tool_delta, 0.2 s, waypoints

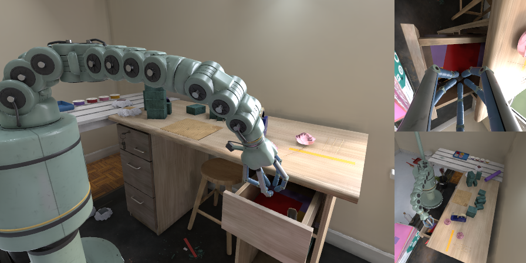R 230 391 570, 41 87 25, 91 -39 -14, 20, tips 0 -16 192, 15 -5 192, 9 13 191, -9 13 191, -16 -5 192. Camera 523, 0 34 94, 100 0 0

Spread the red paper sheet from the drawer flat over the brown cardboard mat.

R502495527500501498501t500500500i500500500m500500500r500500500l500500500
